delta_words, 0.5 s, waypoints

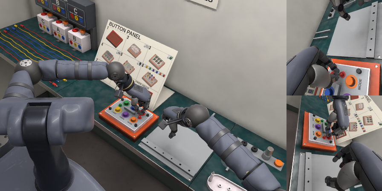R 141 747 661, -3 100 8, -36 -9 93, 25, tips 15 19 125, 15 74 125, 6 44 74, -10 40 66, -21 39 59. L 38 793 793, 0 100 0, -100 0 -1, 0, tips 13 -41 123, 18 -52 125, 6 -43 68, -10 -41 61, -21 -40 55. Camera 1724, 4 66 75, 100 -6 0

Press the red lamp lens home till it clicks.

R left 1 away 1 open 1t500500500i500500500m500500500r500500500l500500500 L right 1 down 5 near 2 ccw 1t502497499i500503499m500500500r500500501l500500500
